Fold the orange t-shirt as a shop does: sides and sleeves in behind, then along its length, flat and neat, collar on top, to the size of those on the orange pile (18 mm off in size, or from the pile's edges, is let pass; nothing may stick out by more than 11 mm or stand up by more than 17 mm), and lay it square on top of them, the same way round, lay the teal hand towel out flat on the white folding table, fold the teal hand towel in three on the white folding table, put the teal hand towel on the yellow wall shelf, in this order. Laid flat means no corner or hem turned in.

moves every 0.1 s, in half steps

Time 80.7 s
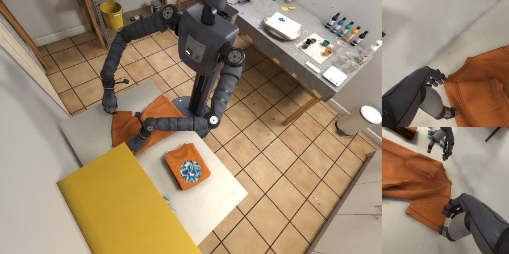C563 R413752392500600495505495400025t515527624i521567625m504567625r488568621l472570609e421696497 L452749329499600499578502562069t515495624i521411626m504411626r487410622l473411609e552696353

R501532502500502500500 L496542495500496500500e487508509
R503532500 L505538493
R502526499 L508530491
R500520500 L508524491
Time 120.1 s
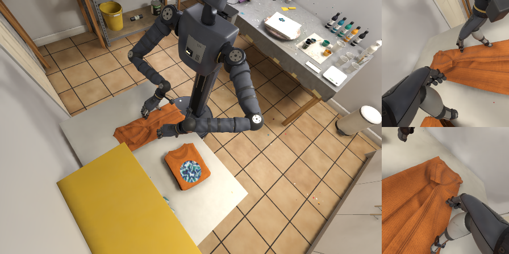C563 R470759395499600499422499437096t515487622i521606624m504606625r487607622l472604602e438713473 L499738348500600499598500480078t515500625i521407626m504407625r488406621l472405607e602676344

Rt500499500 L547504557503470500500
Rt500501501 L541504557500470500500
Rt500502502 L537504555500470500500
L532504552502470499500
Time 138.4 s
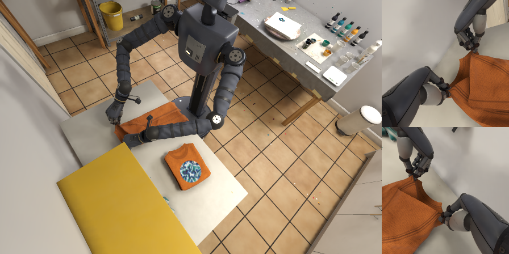C563 R423743366492599485454483413000t515548624i522547624m508554627r487547622l472549609e424696474 L446743333483598499598517507000t515454624i523447627m508447627r488453622l472451609e555688348

R505488503 L505488503
R509478508498500504500 L511478506496500501500
R515468511501500507500 L516468510494500502500e524480485
R519462516501502507500 L519462513493500504500
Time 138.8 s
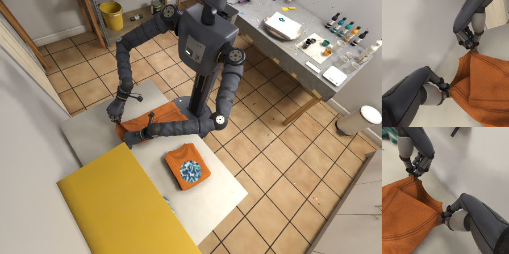C563 R425737368488598485454481413000t515548624i522547624m508554627r487547622l472549609e423695475 L448737334481598495598519506000t515454624i523447627m508447627r488453622l472451609e559685346

R523460517499502508500 L523458514493500504500
R526460517501500510500e491484502 L524460516491498502500
R527460519502500509500 L526460517491498502500
R528464521501500507500 L527464519491500502500
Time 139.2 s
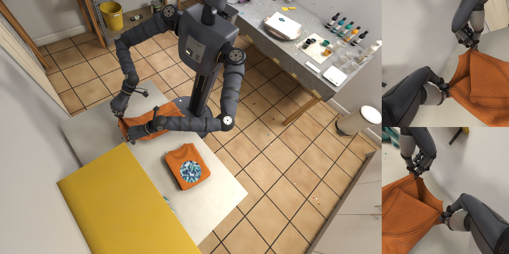C563 R431729372482597486455479413000t515548624i522547624m508554628r487547622l472549609e422692476 L454729338479597488598521506000t515454624i523447627m508447627r488453622l472451609e566682344

R528468520501500507500 L528466518491500502500
R528468520499500508500 L530468519494500502500
R532470522498500507500 L532470522495500504500
R535472522497500505500 L534472524497500505500
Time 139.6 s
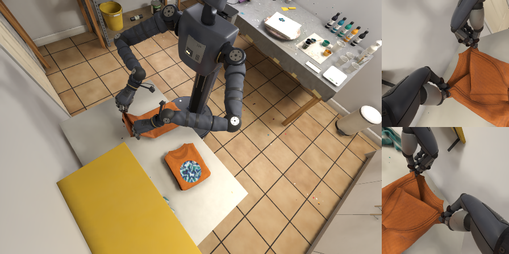C563 R437722376477596484456475414000t515548623i522547624m508554628r487547622l472549609e421691476 L460722342477596484597524504000t515454624i523446627m508447627r488453622l472451609e574681342

R537472524497500505500 L535472525498500504500
R538474525498500504500 L535474525498500504500
R538476525498500504500e499494496 L536476527497500505500
R538480525497500505500e500496494 L539480527495500504500
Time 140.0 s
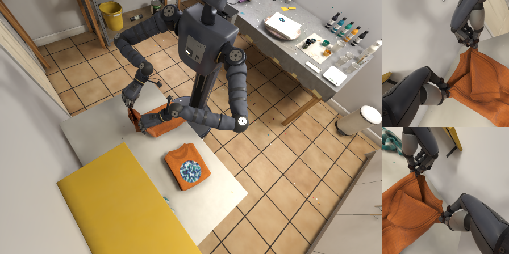C563 R445716382473595482457472414000t515548623i522547624m508554628r487547622l472549609e421691476 L468716347473595482596528504000t515454624i523446627m508447627r488453622l472451609e583680342

R539482527497500505500e502502493 L539482527495500504500
R539486527e505504490 L539486527
R539488527498500501500e506504489 L539488527500500503500
R539490527497500503500m497482490 L540490528500500503500
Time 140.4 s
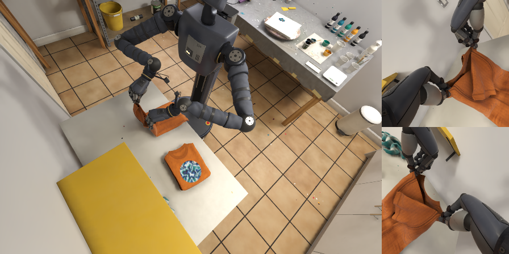C563 R454713387471594480458469415000t514549623i522547624m508556629r487547622l472549609e422692475 L477713353471594480595531504000t515454624i523446627m508447627r488453622l472451609e591679343

R542490527 L540492528498500501500
R538492525500500503500 L535492525498500501500
R531496521 L531494521498500501500
R523500514t508529482m503486493 L523498514498502501500
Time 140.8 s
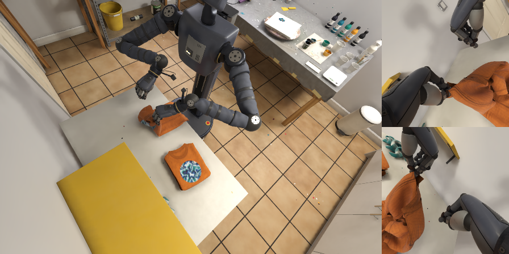C563 R461712392469593479458467415000t512553622i521545624m502551626r487547622l472549609e424694472 L485712358469593479595532503000t515454624i523446627m508447627r488453622l472451609e598679344

R513500509500500500500 L513500509
R505500506t503491503i500504501m502499499r500502500l500501500 L505500506500500500500
R501500502i500505501m501498498r500504500l500504500
Rt503495502i499503501m501497498
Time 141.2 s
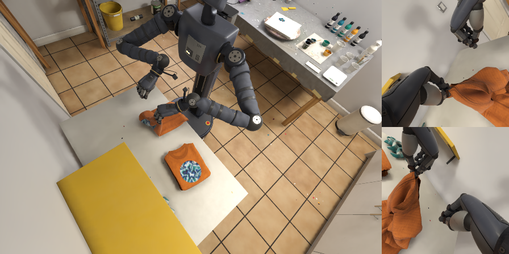C563 R463712393469593479458467415000t512551622i521547624m504553627r487549622l472551609e424695471 L486712359469593479595532503000t515454624i523446627m508447627r488453622l472451609e600679345

Rt504510495i499494498m501493496
Rt503508495i500495498r500501500
Rt502500499i501500500m500496498
Rt501498500i501502501
R500498500t500495501i501504502m500498499
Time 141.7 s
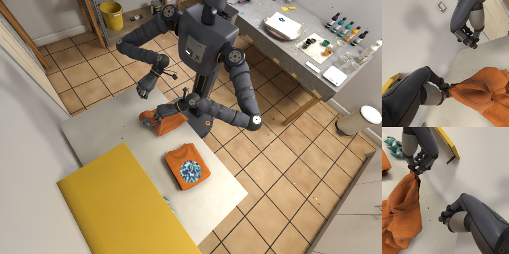C563 R463712393469593479458467415000t513550621i522546624m503553626r487551622l472553609e424695471 L486712359469593479595532503000t515454624i523446627m508447627r488453622l472451609e600679345

Rm500498499
Rt500494501i501504501
Rt500496500
Rt499497500i502504501
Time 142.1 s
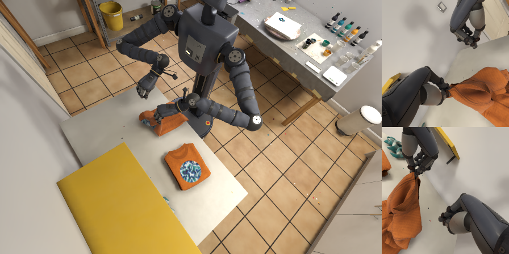C563 R463712393469593479458467415000t512548620i522545624m503552626r487551622l472553609e424694471 L486712359469593479595532503000t515454624i523446627m508447627r488453622l472451609e600679345

hold
R499500498m500499500 L499500498 B499500500
R496500495i503506502 L499500496e499492498 B498500500
R495500497t499497500 L496498495 B497500500
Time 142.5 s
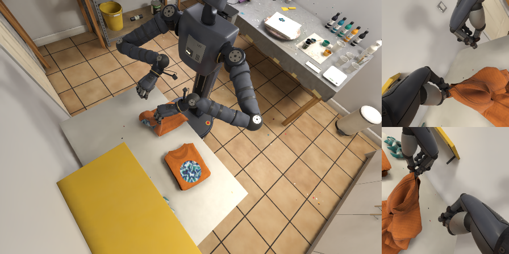C563 R462712393469593479458467415000t512548620i523545624m503552626r487551622l472553609e424694471 L486712359469593479595532503000t515454624i523446627m508447627r488453622l472451609e600678345

R493498495 L495498494 B496500500
R493500492t498497500 L493500492 B494500499
R491500489 L491500489 B493500499
R490500488 L490498488 B492500500
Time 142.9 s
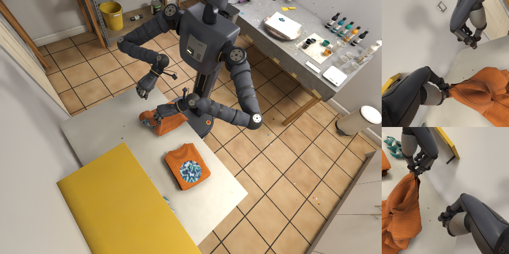C563 R462712393469593479458467415000t512547620i524546624m503551626r487551622l472553609e426694473 L485712359469593479595532503000t515454624i523446627m508447627r488453622l472451609e600678346

R488500486 L488498486 B491500500
R487500485e496490498 L487500485 B489500500
R487498485 L486500483 B489500500
R484498485 L486498483 B488500500
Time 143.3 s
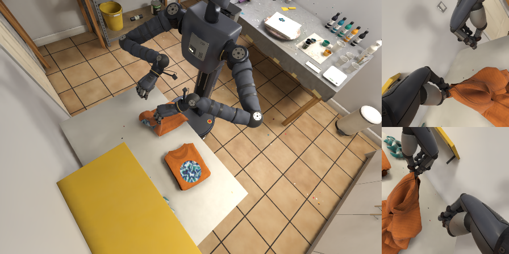C563 R462712393469593479458467415000t512546620i524548625m503551626r487551622l472553609e428692477 L485712359469593479595532503000t515454624i523446627m508447627r488453622l472451609e601678349

R483500480 L483498480 B487500500
R482500479 L482500479 B486500500
R482498479 L482500479 B486500500
R480498477 L482500479 B485500500
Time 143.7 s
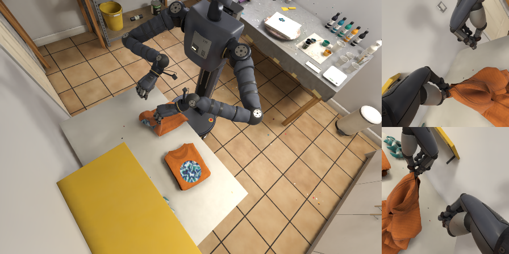C563 R462712393469593479458467415000t512546620i525548625m503551626r487551622l472553609e432692481 L485712359469593479595532503000t515454624i523446627m508447627r488453622l472451609e602678353

R480500477 L480500477 B484500500
R480500477t498499501 L479498476 B484500500
R479500476 L479498476498500501500 B484500499
R478500474i500502501e496490495 L479500476 B483500499
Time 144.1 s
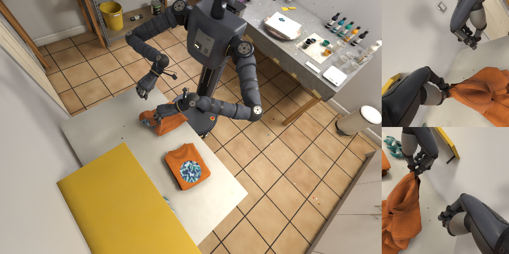C563 R462712393469593480458467415000t512546620i525548625m503552626r487551622l472553609e436691485 L485712359469593479595532502000t515454624i523446627m508447627r488453622l472451609e602678357

R478500474 L478500474 B483500500
R479498476 L478498474 B483500500
R479498476t498499500 L478498474 B483500500
R478500474 L479500476e480490496 B483500500
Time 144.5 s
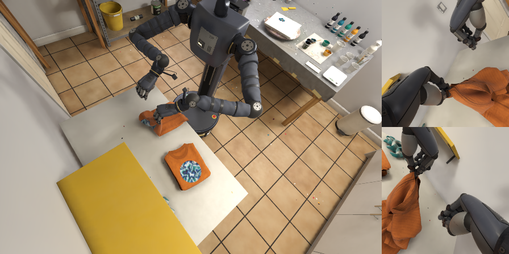C563 R462712393469593480458467415000t512547620i525550626m503552626r487551622l472553609e441689489 L485712359469593479595532502000t515454624i523446627m508447627r488453622l472451609e603677362

R478500474 L481500475 B484500500
R479500476i500499500 L479498476 B484500500
R480498477i499499500m501499499 L479500476 B484500500
R480498477 L479498476 B485500500
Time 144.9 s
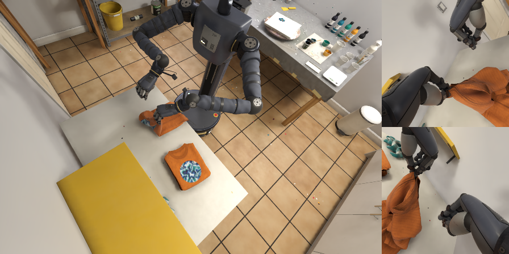C563 R462712393469593480458467415000t512546620i524549625m503552626r487551622l472553609e446688493 L485712359469593479595532502000t515454624i523446627m508447627r488453622l472451609e603676367

R480500477 L480498477 B485500500
R482502479 L482500479 B486500500
R483500480e501492492 L483500480 B486500500
R484498482e501490492 L484500482 B487500500
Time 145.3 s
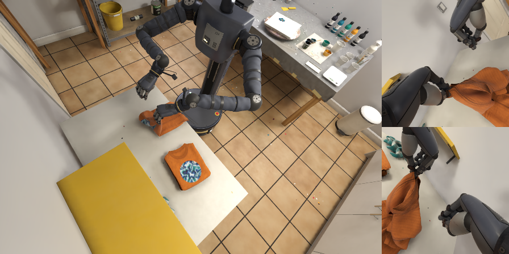C563 R462712393469593480458467415000t512546620i524550626m503552626r487551622l472553609e450687495 L485712359469593479595532502000t515454624i523446627m508447627r488453622l472451609e603675372

R484500485e501492492 L486500483 B488500500
R484500485i499499499 L486498483 B489500500
R487500485 L486500483 B490500500
R488500486 L488500486 B491500500
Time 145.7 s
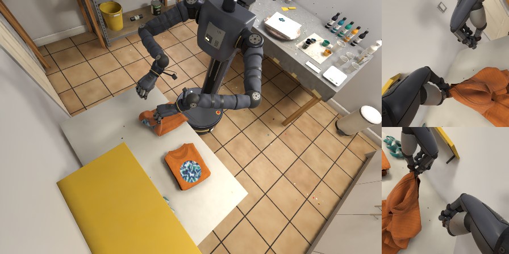C563 R462712393469593480458467415000t512546620i523549625m503552626r487551622l472553609e454686498 L485712359469593479595532502000t515454624i523446627m508447627r488453622l472451609e602675375

R492500488i500499500 L491500489 B493500500
R492500491 L494500490 B494500500
R492500491m500499499 L493500492 B495500500
R493500492 L495500494 B495500500
